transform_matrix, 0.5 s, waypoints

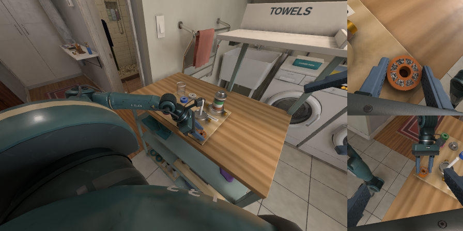R 380 -44 306, -26 74 -62, 77 55 34, 110. L 416 185 31, 40 -55 -73, -81 -59 0, 49. Base. Camera 91 56 438, 55 49 -68, 67 -74 0
right matrix: -0.590 0.766 -0.257 0.380 0.388 0.547 0.742 -0.044 0.709 0.338 -0.620 0.306; gripper: 0.110
left matrix: 0.426 -0.811 0.401 0.416 -0.592 -0.585 -0.555 0.185 0.684 -0.001 -0.729 0.031; gripper: 0.049
base: 0.000 0.000 0.000

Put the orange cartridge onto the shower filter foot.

left matrix: 0.426 -0.811 0.400 0.417 -0.592 -0.585 -0.555 0.185 0.684 0.000 -0.729 0.041; gripper: 0.043
